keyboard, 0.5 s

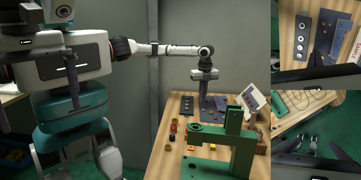R -205 180 341, 0 100 0, -81 0 -58, 128. L 339 429 890, 1 100 0, 100 -1 3, 2. Base. Camera 485, -2 37 93, 100 5 0

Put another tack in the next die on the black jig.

L> a47 r1 w38 e8 x2
